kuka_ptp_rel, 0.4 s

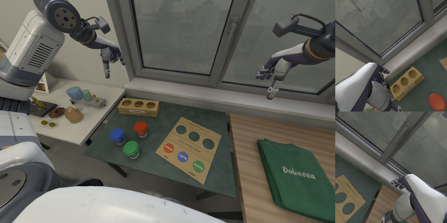R joints 100 50 -67 114 -105 98 -121, 520 -199 1187, 0 0 -100, 100 0 0, 96, tips 15 -12 123, 21 106 124, 4 106 125, -13 107 122, -28 104 102. L joints 75 69 -38 111 75 -97 33, 507 366 1170, 0 0 -100, -100 0 0, 72, tips 15 12 123, 15 -105 124, 6 -44 75, -10 -40 68, -22 -39 62. Torso joints 690. Base. Camera 126 22 1401, 65 19 -74, 28 -96 0

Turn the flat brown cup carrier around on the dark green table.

R: GRIP(72.3)
R: SET_thumb({thumb_x 58.8, thumb_y 64.0, thumb_z -16.9})
R: SET_index({index_x 4.0, index_y 28.0, index_z -17.5})
R: SET_middle({middle_x 0.0, middle_y 27.1, middle_z -8.6})
R: SET_ring({ring_x -2.0, ring_y 18.2, ring_z -8.1})
R: SET_little({little_x -3.5, little_y 5.0, little_z -3.5})
L: GRIP(71.6)
